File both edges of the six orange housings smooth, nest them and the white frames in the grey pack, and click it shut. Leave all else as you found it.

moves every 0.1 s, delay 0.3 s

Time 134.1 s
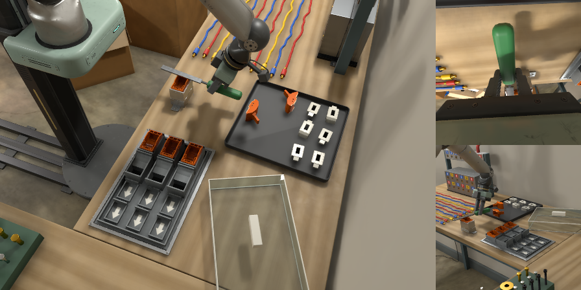C555 R497688434460591514465499406025e454577439

R522504479
R519504479499500498500
R500503486499500497500
R479502494498500496500
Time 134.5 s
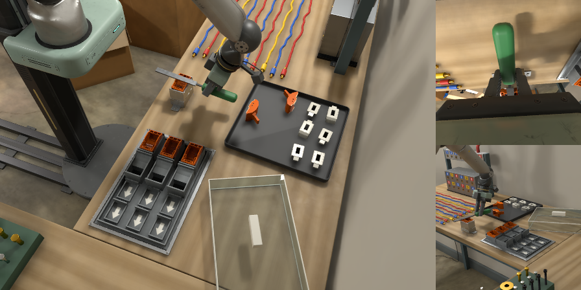C555 R496688429462592514465500406025e451574438

R471500502498500496500
R477498507499500498500
R497501502499500498500
R517503494e505509495
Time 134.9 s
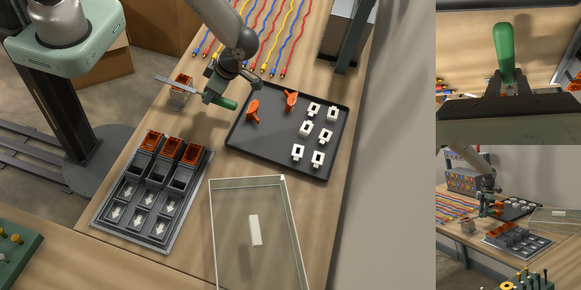C555 R492689425467593512465500406025e448572436

R527504491499500498500
R524504493499500497500
R505501501499500497500
R486500508499500497500
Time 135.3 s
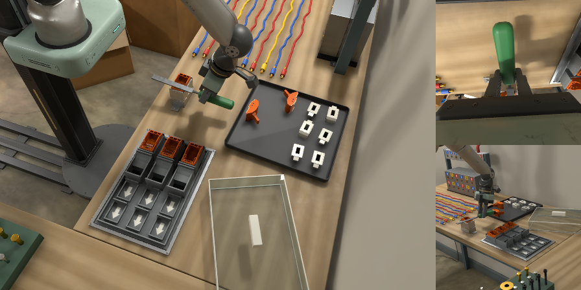C555 R494689424467594512465500406025e448572436

R476498512499500497500
R479498511499500497500
R498500504
R517502496499500498500
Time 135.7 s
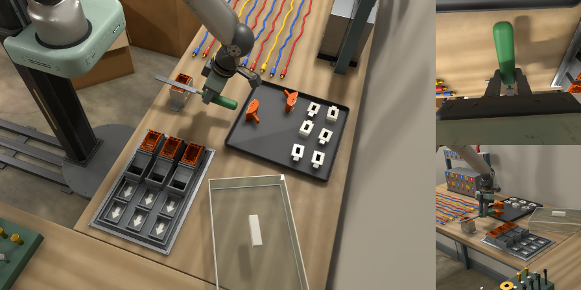C555 R494689425471595511465500406025e448573436

R528503492
R525502494499501498500
R506500501499501497500
R487498509499501497500
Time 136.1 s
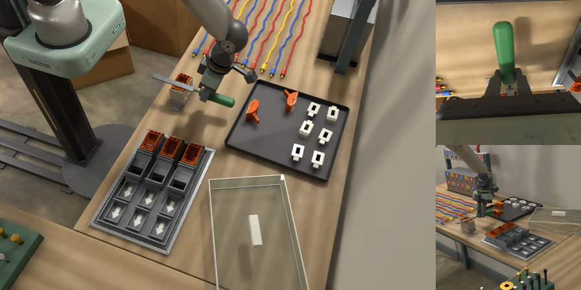C555 R496689425473596510466500406025e448572437

R477496513499501497500
R480498512499501497500
R498501506
R516503499500501498500
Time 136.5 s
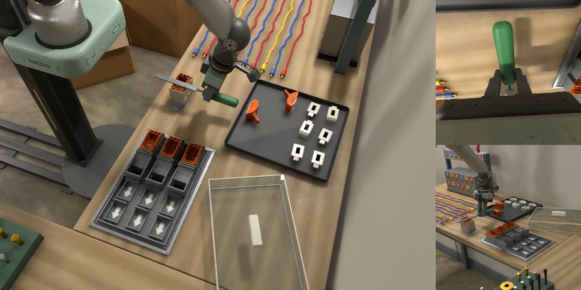C555 R495688427476597509466500406025e447570438

R516503497
R506502498499500499500
hold
hold
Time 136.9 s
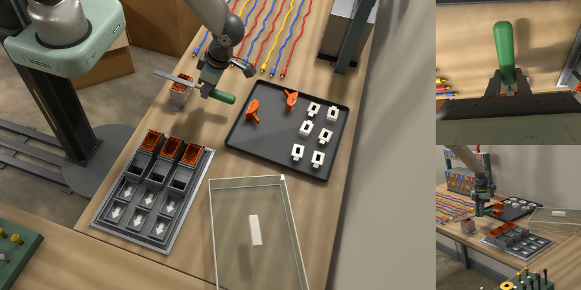C555 R495688428478597509465500406025e445567439

hold
hold
R501491500
R502482501500497499500
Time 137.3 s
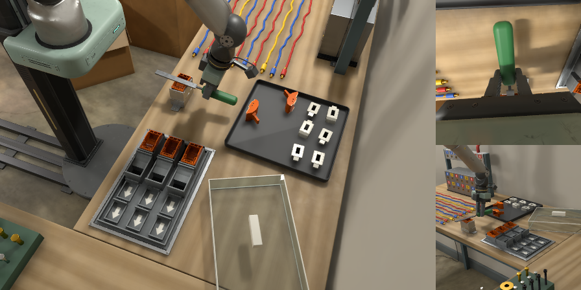C555 R495688428478597508465500406025e446568439

R503482505501487498500
R507488510501476498500
R508497515502466498500
R508505517502459497500
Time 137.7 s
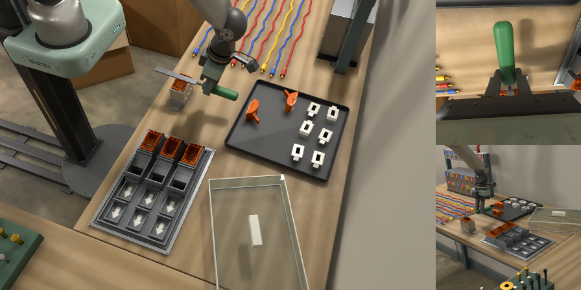C555 R496684428479597507469500405025e444566440

R507510517502457496500e502502499
R505511518502457497500e501502498
R503513517501457497500e502502499
R501515516501457497500
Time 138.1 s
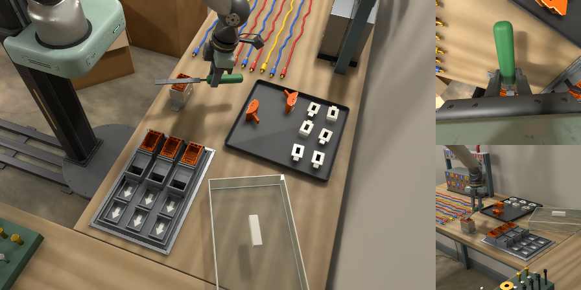C555 R499683435481598499524503403025e444565442

R499517514500458497500
R498518511500460497500
R498518509500466498500
R498519506500475499500
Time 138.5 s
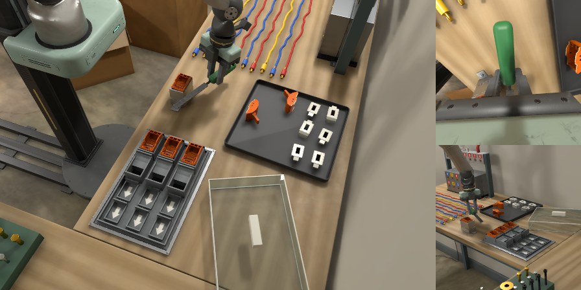C555 R500691443491599489584502445025e445566442

R499519504500486499500
R500517501
R500509500
hold
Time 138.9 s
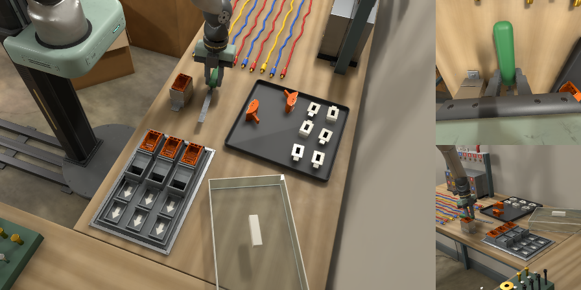C555 R499698446497599487598500481025e447568441

R500500500
hold
R500500500500500500513
hold
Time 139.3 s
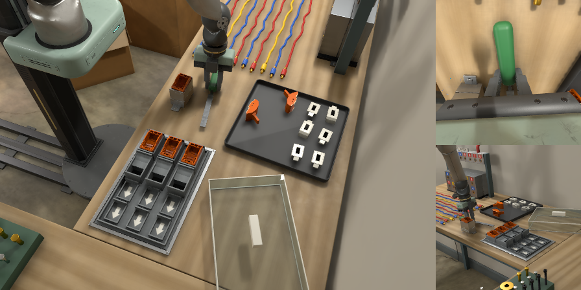C555 R499702446498599487598500482025e449570441

hold
hold
R500499500
R500491500
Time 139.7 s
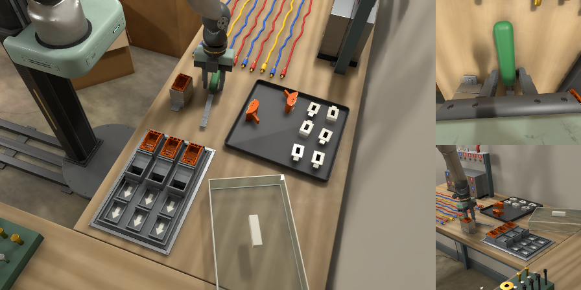C555 R499702446498599487598500482038e449570441

R499481500
R496471499
R492464497501502500500
R479463492504505499500
R467468488506507498508
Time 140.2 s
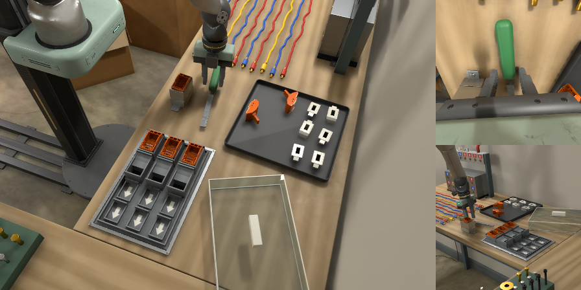C555 R499696446498599487598500482038e446568441

R460480486506509499500
R461493487506509499500
R470502490505507499500
R480507493503504499500
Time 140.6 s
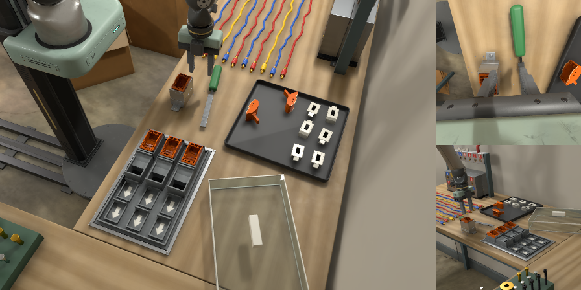C555 R488681442499600493597499474046e431556441

R491511497502502500500
R497513499
R500512500
R500511500
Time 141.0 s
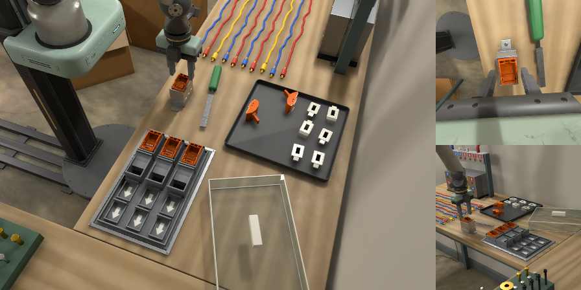C555 R476682438501600499594499465046e420552439

R500507500
hold
hold
hold
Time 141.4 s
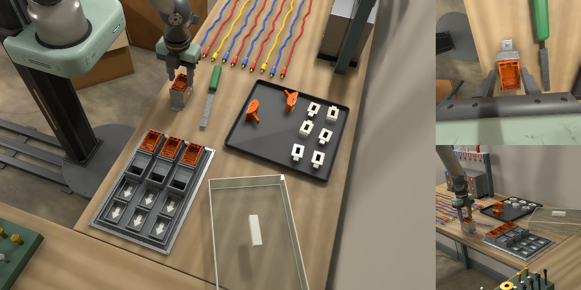C555 R476687438500600500594500465046e423555437

R500500500500500500484
hold
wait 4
R499500500
hold
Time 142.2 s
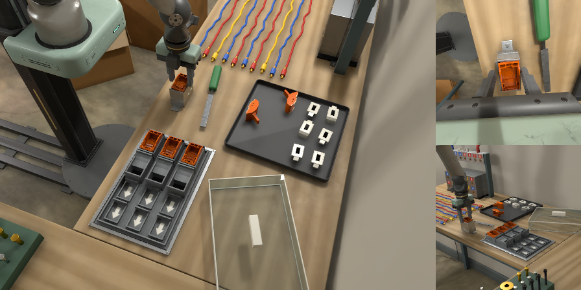C555 R476688438500600500594500465044e424555436

R500499500
R500491500
R500482500
R500471500
